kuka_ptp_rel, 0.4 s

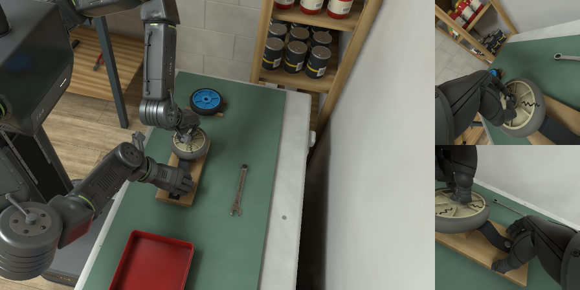R joints 94 40 -121 126 -154 54 -58, 454 -53 47, 1 37 -93, 100 0 1, 65, tips 12 0 104, 17 78 106, 3 78 105, -10 79 102, -24 80 90. L joints 120 0 -133 103 99 -79 156, 463 60 99, 0 0 -100, -40 -92 0, 5, tips 14 -26 90, 15 -49 93, 5 -38 53, -8 -35 47, -18 -35 43. Torso joints 724. Base. Camera 636 -547 886, -9 60 -79, 98 21 5

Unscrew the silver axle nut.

R: GRIP(64.9)
L: PTP_REL {A1 0.71, A2 12.47, A3 -0.43, A4 15.50, A5 -31.13, A6 12.14, A7 -21.90}
L: GRIP(14.6)
L: SET_thumb({thumb_x -0.1, thumb_y 5.7, thumb_z -0.2})
L: SET_index({index_x -1.2, index_y -7.7, index_z -0.8})
L: SET_middle({middle_x 0.0, middle_y 1.0, middle_z 5.1})
L: SET_ring({ring_x 0.1, ring_y 1.5, ring_z 2.2})
L: SET_little({little_x -0.4, little_y -0.5, little_z 1.6})
